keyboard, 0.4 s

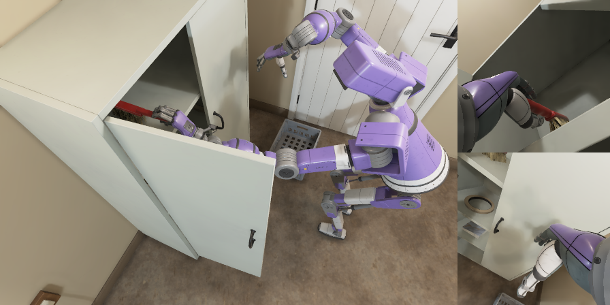R 120 838 925, 0 100 0, -90 0 43, 96, tips 15 -12 123, 21 106 124, 4 106 125, -13 107 122. L -308 789 671, -94 9 33, 8 100 -3, 42, tips 15 -19 124, 21 -75 125, 4 -75 125, -12 -76 122. Camera 1992, -6 84 54, 100 7 0

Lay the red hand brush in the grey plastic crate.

R> thumb 0 2 1 index 0 -2 1 middle 0 -3 0 ring 0 -3 0 L> a1 x3 thumb 0 -3 0 index 0 4 0 middle 0 2 0 ring 0 4 0
